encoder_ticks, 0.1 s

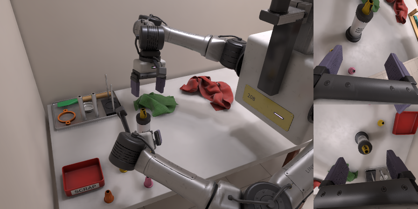R joints 101 53 -79 122 101 -92 156, 440 -203 277, 16 15 -98, 98 6 17, 84. L joints 76 11 -71 71 -55 83 -52, 520 -81 186, -52 -64 -56, -85 45 28, 94. Torso joints 383. Base. Camera 756 454 742, -38 -72 -58, -88 47 1
3198,2656,1146,3436,3192,1001,3826,84,2914,2177,1245,2857,1420,2988,1452,94,383,0,0,2048

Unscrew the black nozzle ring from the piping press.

3172,2653,1118,3403,3200,983,3828,84,2856,2106,1301,2755,1465,3013,1276,94,384,0,0,2048
